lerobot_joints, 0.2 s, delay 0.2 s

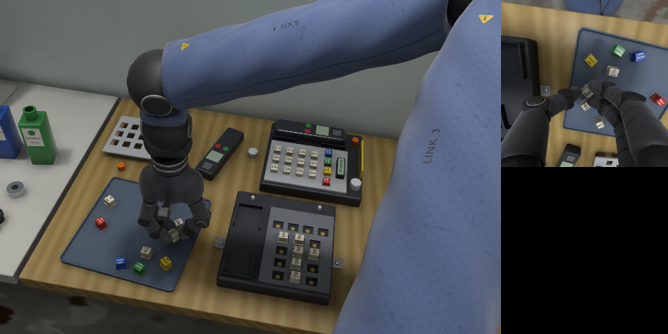R joints 115 13 -116 119 -62 11 96, 593 54 48, 0 0 -100, -14 99 0, 8, tips 0 -16 176, 15 15 178, -15 15 178. Torso joints 577. Base. Camera 64 -184 806, 69 14 -71, 25 -97 6
{"j1.pos": 114.7, "j2.pos": 13.0, "j3.pos": -115.8, "j4.pos": 119.5, "j5.pos": -61.7, "j6.pos": 11.2, "j7.pos": 95.9, "grip.pos": 5, "thumb_x.pos": 0.0, "thumb_y.pos": -15.6, "thumb_z.pos": 176.4, "index_x.pos": 15.2, "index_y.pos": 15.1, "index_z.pos": 178.2, "middle_x.pos": -15.2, "middle_y.pos": 14.9, "middle_z.pos": 178.2, "t1.pos": 576.6, "forward.pos": 0.0, "left.pos": 0.0, "turn_left.pos": 0.0}

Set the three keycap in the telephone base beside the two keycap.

{"j1.pos": 119.3, "j2.pos": 14.7, "j3.pos": -117.5, "j4.pos": 120.9, "j5.pos": -61.4, "j6.pos": 14.0, "j7.pos": 70.7, "grip.pos": 0, "thumb_x.pos": 0.0, "thumb_y.pos": -12.4, "thumb_z.pos": 175.2, "index_x.pos": 15.2, "index_y.pos": 12.8, "index_z.pos": 177.6, "middle_x.pos": -15.2, "middle_y.pos": 12.0, "middle_z.pos": 176.8, "t1.pos": 577.2, "forward.pos": 0.0, "left.pos": 0.0, "turn_left.pos": 0.0}
